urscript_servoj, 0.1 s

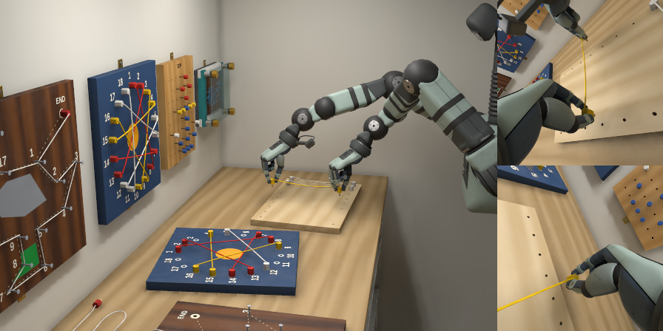R joints 123 -3 28 60 16 -27 -26, 678 -33 903, 1 0 -100, 91 42 0, 2, tips 12 29 105, 14 49 106, 5 37 53, -8 35 48. L joints 140 -10 57 103 65 -12 37, 474 -5 899, 0 0 -100, -93 -38 0, 2, tips 12 -29 105, 13 -50 105, 6 -37 53, -8 -35 47. Torso joints 601. Base. Camera 323 1830 1482, 22 -94 -27, -98 -22 -1
servoj([2.1448, -0.0436, 0.4913, 1.0394, 0.2723, -0.4703, -0.4563]) # right
rq_move(250) # right
set_thumb([0.012, 0.029, 0.105]) # right
set_index([0.014, 0.049, 0.106]) # right
set_middle([0.005, 0.037, 0.053]) # right
set_ring([-0.008, 0.035, 0.048]) # right
servoj([2.4504, -0.1734, 0.9921, 1.8002, 1.1279, -0.2026, 0.6473]) # left
rq_move(250) # left
set_thumb([0.012, -0.029, 0.105]) # left
set_index([0.013, -0.050, 0.105]) # left
set_middle([0.006, -0.037, 0.053]) # left
set_ring([-0.008, -0.035, 0.047]) # left
set_torso([0.601])
set_base([0.000, 0.000, 0.0000])

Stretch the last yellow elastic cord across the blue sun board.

servoj([2.1449, 0.0173, 0.4518, 1.0160, 0.2687, -0.4975, -0.4689]) # right
rq_move(255) # right
set_thumb([0.014, 0.045, 0.100]) # right
set_index([0.016, 0.033, 0.101]) # right
set_middle([0.005, 0.038, 0.052]) # right
set_ring([-0.008, 0.036, 0.047]) # right
servoj([2.4379, -0.1901, 0.9710, 1.7062, 1.0641, -0.1961, 0.4998]) # left
rq_move(255) # left
set_thumb([0.014, -0.043, 0.100]) # left
set_index([0.015, -0.038, 0.100]) # left
set_middle([0.006, -0.037, 0.052]) # left
set_ring([-0.008, -0.036, 0.046]) # left
set_base([0.000, 0.000, -0.0004])
